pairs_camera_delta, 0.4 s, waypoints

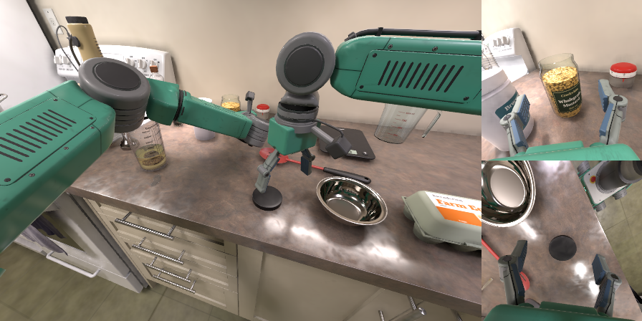R 92 39 376, 0 81 58, -89 27 -36, 101. L -21 -190 697, -31 -48 82, 95 -19 25, 105. Base. Head 17 36. Camera 1255, 0 -81 -59

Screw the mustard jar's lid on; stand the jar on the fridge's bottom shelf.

R: position x=-22 y=+22 z=+47 rotation rx=+0.1 ry=-0.1 rz=+0.0 | L: position x=-15 y=-6 z=+48 rotation rx=-0.1 ry=+0.0 rz=+0.0 | base forward=+0 left=+0 turn_left=+0.0 | head pan=+0.1 tilt=-0.2
